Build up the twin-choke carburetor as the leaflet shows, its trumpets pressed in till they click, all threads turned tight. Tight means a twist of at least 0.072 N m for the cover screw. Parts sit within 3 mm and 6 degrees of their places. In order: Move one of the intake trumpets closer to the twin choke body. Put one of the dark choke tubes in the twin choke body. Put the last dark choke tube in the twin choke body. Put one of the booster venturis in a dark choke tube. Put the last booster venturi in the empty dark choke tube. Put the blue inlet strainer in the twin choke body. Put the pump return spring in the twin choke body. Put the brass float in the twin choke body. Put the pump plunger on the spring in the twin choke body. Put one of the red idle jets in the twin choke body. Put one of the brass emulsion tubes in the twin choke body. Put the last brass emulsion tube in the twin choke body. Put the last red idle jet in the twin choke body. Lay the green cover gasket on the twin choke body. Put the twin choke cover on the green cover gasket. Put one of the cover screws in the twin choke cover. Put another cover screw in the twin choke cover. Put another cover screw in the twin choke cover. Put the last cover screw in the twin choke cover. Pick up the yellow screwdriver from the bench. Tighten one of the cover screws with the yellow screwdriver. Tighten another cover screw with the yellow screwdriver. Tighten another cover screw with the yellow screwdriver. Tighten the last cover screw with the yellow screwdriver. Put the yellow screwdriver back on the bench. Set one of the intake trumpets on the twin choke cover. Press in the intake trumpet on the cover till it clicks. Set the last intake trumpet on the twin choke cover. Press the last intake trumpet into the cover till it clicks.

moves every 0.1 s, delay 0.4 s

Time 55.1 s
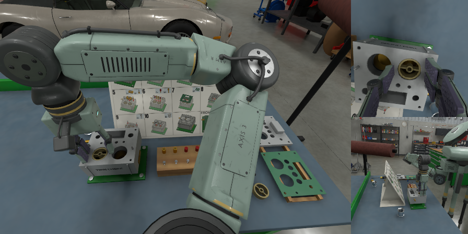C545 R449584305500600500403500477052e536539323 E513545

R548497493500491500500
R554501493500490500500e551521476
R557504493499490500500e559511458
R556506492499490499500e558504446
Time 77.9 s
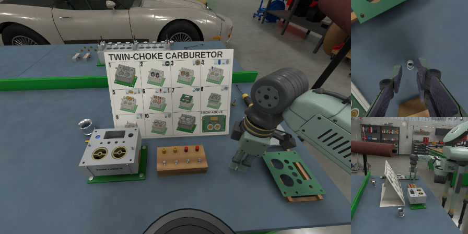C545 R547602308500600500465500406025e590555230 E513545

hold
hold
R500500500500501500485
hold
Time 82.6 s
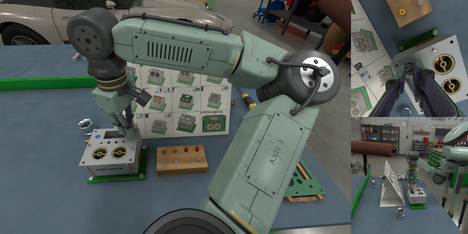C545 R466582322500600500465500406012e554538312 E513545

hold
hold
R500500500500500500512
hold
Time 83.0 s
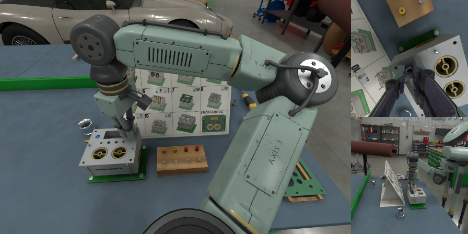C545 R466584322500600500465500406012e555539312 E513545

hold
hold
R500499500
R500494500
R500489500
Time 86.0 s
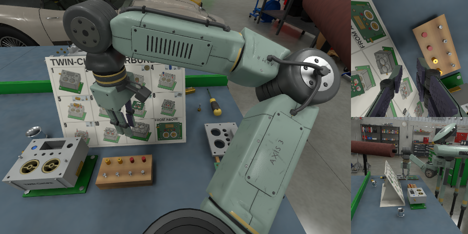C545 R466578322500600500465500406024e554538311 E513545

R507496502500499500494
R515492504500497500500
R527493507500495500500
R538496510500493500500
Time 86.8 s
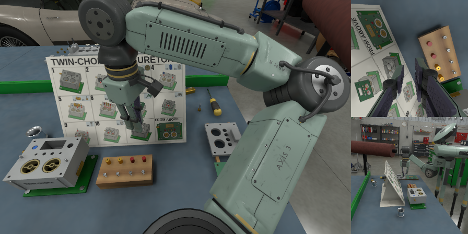C545 R477576324500600500471500404018e561543308 E513545

R552500515500491499500e524497460
R553500515500491500500e520495459
R553500515500491500500e516498465
R552500517501491499500e512498470
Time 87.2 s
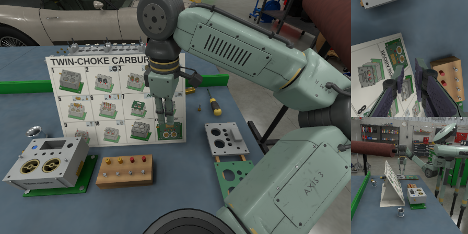C545 R496576330500600500482500402018e572546297 E513545

R545502524501491499500e505496483
R533503532500492499500e499500502
R517506542500492499500e493504522
R502509550501491499500e486505536
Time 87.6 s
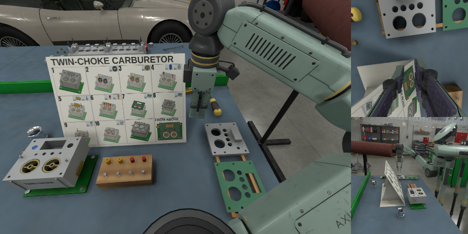C545 R522576338499600500497500400018e583545278 E513545

R491509553501491499500e481504542
R486509553501491500500e477504543
R484509553501491500500e474504542
R484510553501491499500e471506541
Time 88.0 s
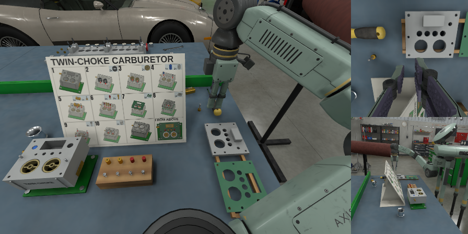C545 R531578354499600499509499400018e580546285 E513545

R483510554501491499500e467505540
R483510553502492500500e465505538
R484509553502492500500e461506538
R484509550501492500500e458507535
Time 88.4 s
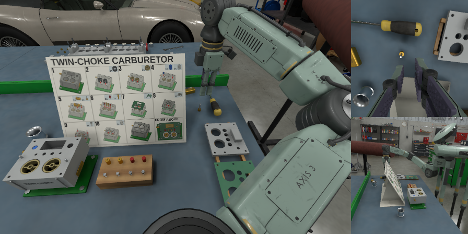C545 R526582377500600499523499403018e569548303 E513545

R486509541501493500500e462505528
R488510534502494499500
R491509523502496499500
R493508514
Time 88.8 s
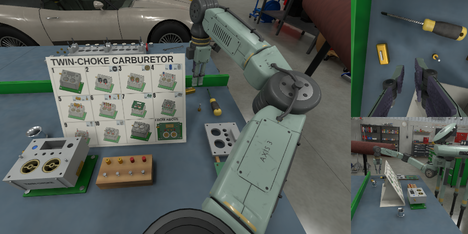C545 R520586398499600498534499406018e553551319 E513545

R496505507501499500500
hold
hold
hold
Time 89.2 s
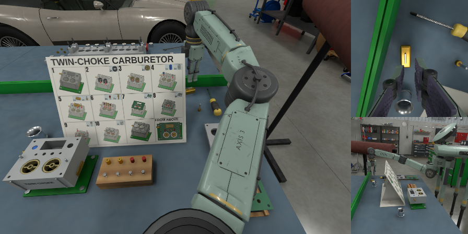C545 R517590408500600499540499408018e543552325 E513545

R501504502
R503509503500501500500
R503516502
R502520501500501500500
R501521500500501500500
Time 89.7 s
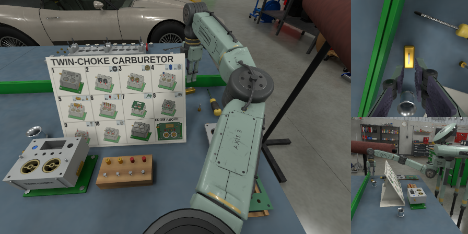C545 R516591409500600500540500408018e542553326 E513545

R500519500
R499515500e504504499
R499510500
R500504500
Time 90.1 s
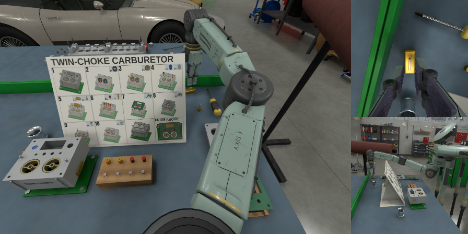C545 R517597410500600500539500408018e544558326 E513545

hold
hold
R500500500500501500482
hold
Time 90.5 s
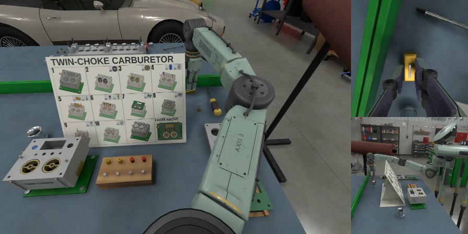C545 R517603410500600500539500408018e545559326 E513545

R500500500500500500500
hold
hold
hold
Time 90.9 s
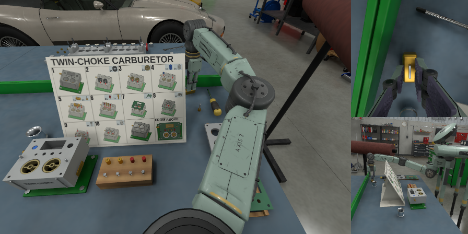C545 R517603410500600500538500407016e545559326 E513545

hold
hold
hold
hold
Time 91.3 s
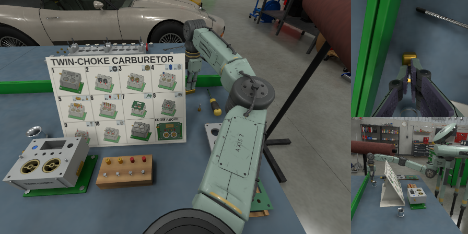C545 R517603410500600500538500408004e545559326 E513545

hold
hold
R501492498
R503484495
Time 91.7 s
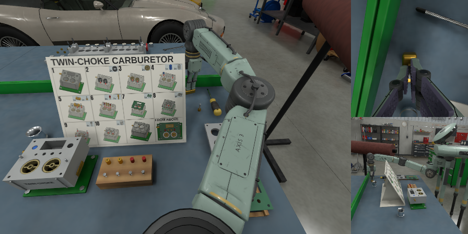C545 R517603410500600500538500408003e545559326 E513545

R507478486500501500500
R511476477
R516475467500502500500
R518475458500503500500e536485469
R518479450499503501500e539487463
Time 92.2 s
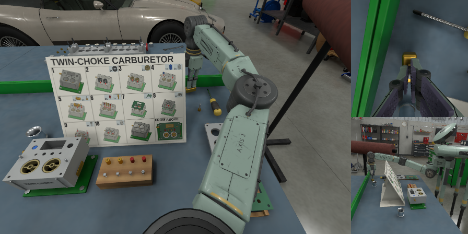C545 R519598407500600500538500407003e547557324 E513545

R514484448499502501500e536491462
R511488445499502501500e534494461
R509490444498503500500e530496461
R508492444498503500500e527497460
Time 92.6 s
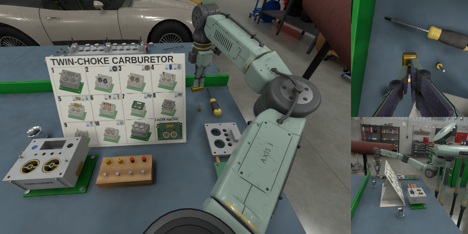C545 R526587390500600501534501406003e562551311 E513545

R507493443499503500500e525499459
R503492443499502501500e521498460
R496492444498502501500e516496463
R483492449498503500500e509493473
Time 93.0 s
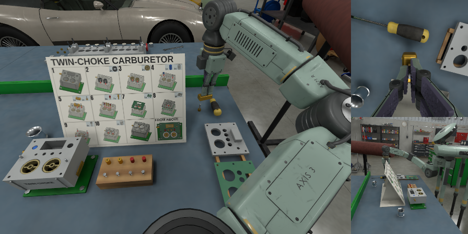C545 R530583367500600501531501405003e576549294 E513545

R470492455499503500500e502490485
R458492463499502501500e495486497
R453493470499502501500e490483506
R449494473499503501500e485479512
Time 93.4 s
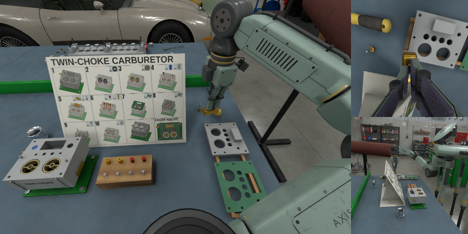C545 R530580346500600501528501404003e583548281 E513545

R448494474499503501500e483477514
R447494474499503501500e481484523
R447494475e479492533
R446494478499502501500e474497542
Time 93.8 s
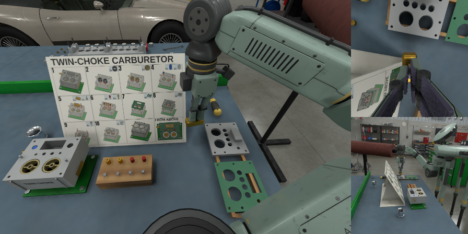C545 R512577331501600501524501403003e582542277 E513545

R446494482500503501500e468498546
R445495487500503501500e460503551
R443496491500503501500e453502550
R443497494499502501500e448501545
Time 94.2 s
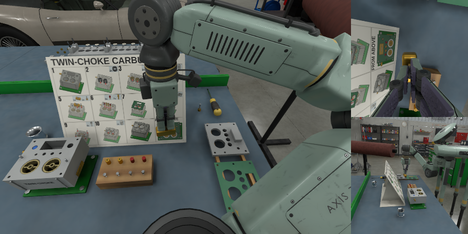C545 R487574319501600500520500402003e570535291 E513545

R441496495500502501500e444502542
R442497496500503501500e443501534
R443498497500503501500e442502528
R443499498500502501500e442502522
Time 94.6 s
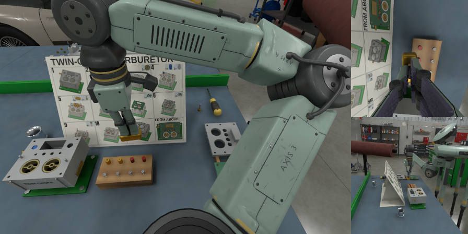C545 R464572314501600500516500401003e550534312 E513545

R443500498501502501500e444498514
R446501499501502501500e446502511
R452503500501502501500e451509511
R460506501500502501500
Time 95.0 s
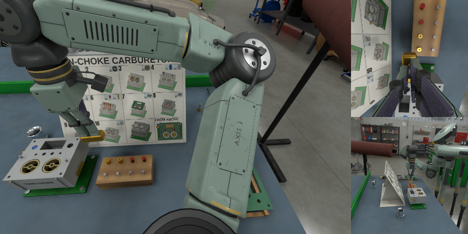C545 R439571312501600499512499401003e525535324 E513545

R469508501500502501500
R480510501
R490510501
R496507501
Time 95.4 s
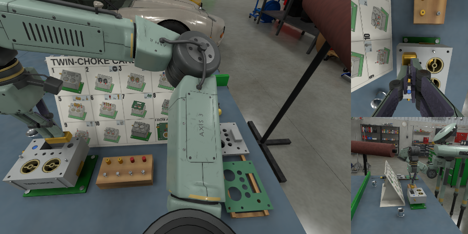C545 R419573312501600500509500400003e504537328 E513545

hold
hold
hold
R502500500500501500500
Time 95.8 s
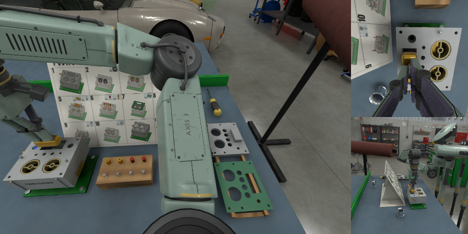C545 R413577312500600500508500400003e499538328 E513545

R503501501
R502503501
R501505500
R500507500
R500508500
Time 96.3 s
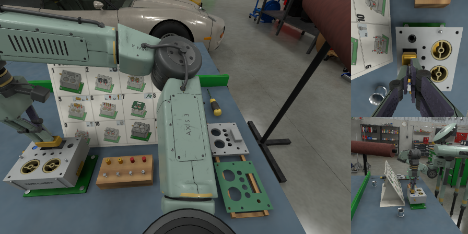C545 R414577312500600500507500400003e500538329 E513545

R500508500
R500507500
R500507500
R500507500
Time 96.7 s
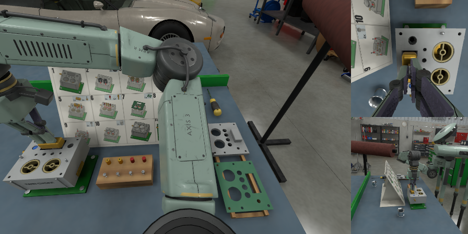C545 R414580312500600500507500400003e500540329 E513545

R500507500
R500506500e502499499
Re502498499
hold
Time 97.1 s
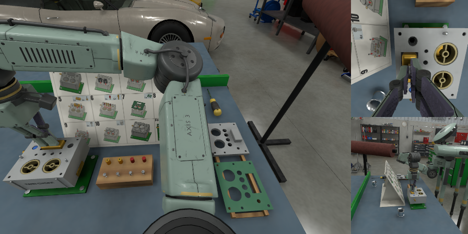C545 R414582312500600500507500400003e500541330 E513545

hold
hold
R500500500500500500512
hold
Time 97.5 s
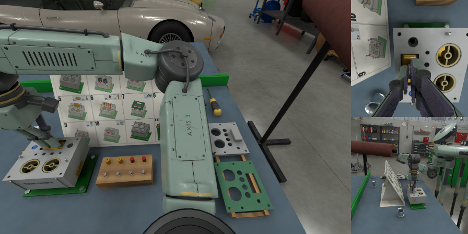C545 R414584312500600500507500400003e501541330 E513545

hold
hold
hold
hold
R502497500
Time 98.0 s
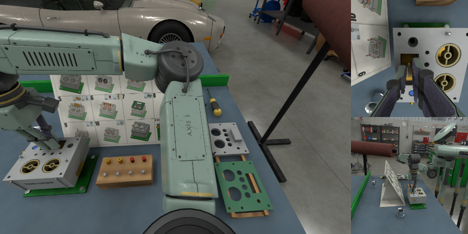C545 R414584312500600500507500400013e501541330 E513545

R505491501
R513486501
R525486502
R537487503
R546490504e544500495
